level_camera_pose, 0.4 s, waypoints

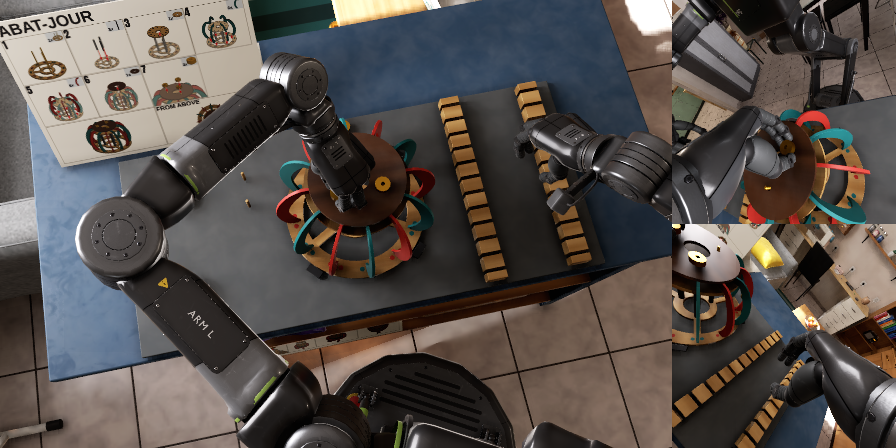R 309 955 364, 0 100 0, -53 0 85, 36, tips 15 22 124, 23 72 125, 6 72 125, -10 40 66, -21 39 60. L -5 958 318, 1 100 0, -64 0 77, 17, tips 15 -31 124, 24 -63 125, 6 -63 125, -10 -42 57, -22 -41 52. Base. Camera 1165, -1 96 27, 100 1 0
R577739341500600500447500585036t500500500i500500500m500500500r500500500l500500500 L499740330501600500436500577017t500500500i500500500m500500500r500500500l500500500 B500500500

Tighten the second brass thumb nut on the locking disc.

Rt500500501i500500501m500501500 L499740329500600500415500553021t500501500i500497500m500497500
